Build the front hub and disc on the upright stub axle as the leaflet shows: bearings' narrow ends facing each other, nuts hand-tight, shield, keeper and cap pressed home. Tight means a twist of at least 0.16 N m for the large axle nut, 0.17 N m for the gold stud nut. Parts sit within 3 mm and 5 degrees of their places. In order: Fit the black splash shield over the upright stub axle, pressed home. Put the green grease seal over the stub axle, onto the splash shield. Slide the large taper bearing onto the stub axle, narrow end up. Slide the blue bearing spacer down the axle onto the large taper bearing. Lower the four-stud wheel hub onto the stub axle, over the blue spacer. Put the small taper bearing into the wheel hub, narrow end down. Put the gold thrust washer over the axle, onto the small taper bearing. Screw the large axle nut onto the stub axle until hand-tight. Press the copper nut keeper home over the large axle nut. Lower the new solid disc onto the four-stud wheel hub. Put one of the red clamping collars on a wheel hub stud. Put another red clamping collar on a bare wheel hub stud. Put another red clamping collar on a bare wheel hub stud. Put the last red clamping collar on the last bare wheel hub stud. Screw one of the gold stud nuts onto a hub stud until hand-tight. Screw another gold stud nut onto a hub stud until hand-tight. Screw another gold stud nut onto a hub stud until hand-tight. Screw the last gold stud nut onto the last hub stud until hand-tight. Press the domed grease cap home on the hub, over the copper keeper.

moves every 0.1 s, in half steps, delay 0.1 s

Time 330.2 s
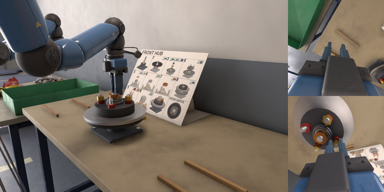C515 R478555449500600499445501583020e444512379 L400543530506599514592500460030e368514453

R500504500500542500500
R500504500500586500500
R500504500500602500500
R500504500500604500500
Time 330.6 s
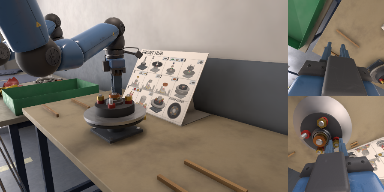C515 R478555449500600499474501596020e444512379 L401543530506599514592500460030e368514453

R501504498500604500500
R501502498499604502500
R501502498499604502500
R501502498500604500500
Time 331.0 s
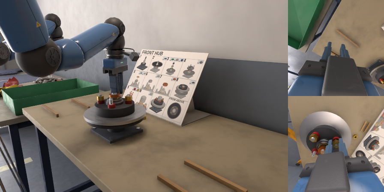C515 R479555449500600500549500587020e444512379 L401543530506599514592500460030e368514453

R499502497500604500500
R499502497499604502500
R499502497499604502500
R499502497497604501500
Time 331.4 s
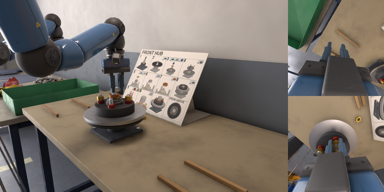C515 R479555450500600500597500526020e444512379 L401543530506599514592500460030e368514453

R499502497497604501500
R499502497500602500500
R499502497499602502500
R499502497499604502500
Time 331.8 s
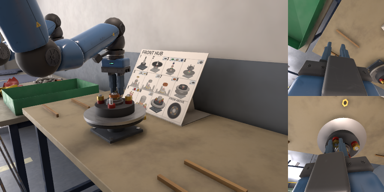C515 R479555450501600500581500442020e444512379 L401543530506599514592500460030e368514453

R499502497499604502500
R498502499499602502500
R498502499499602502500
R498502499499602502500
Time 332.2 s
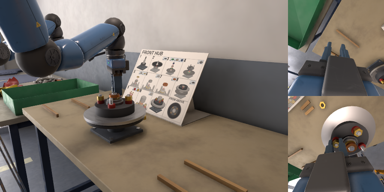C515 R479555449501600500516500401020e444512379 L401543530506599514592500460030e368514453

R498502499499602502500
R498502499499604502500
R498502499499604502500
R498502499499602502500
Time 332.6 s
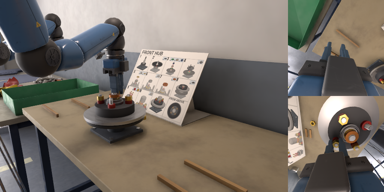C515 R479555449501600500442500419020e444512379 L401543530506599514592500460030e368514453

R496502500501606503500
R494502499502604501500
R493502501499602502500
R493502501499596502510
